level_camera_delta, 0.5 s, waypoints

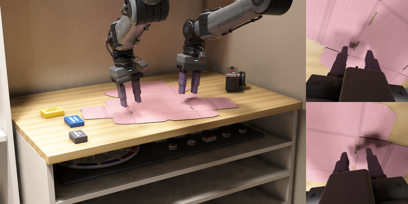R 115 481 1703, -11 99 -7, 86 13 49, 40. L -78 480 1582, 12 99 7, 86 -14 49, 40. Base. Camera 527, 0 29 96, 100 1 0

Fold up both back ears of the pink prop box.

R499501498500500500500 L500502498500500500500 B500499500
